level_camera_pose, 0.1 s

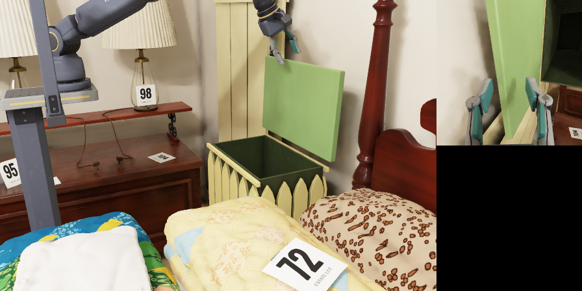R 211 152 1244, 46 87 16, -82 49 -31, 51. Camera 1218, -1 33 94, 100 2 0
R553538561546587516418549469051

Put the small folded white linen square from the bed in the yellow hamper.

R545537551546589505414546477091
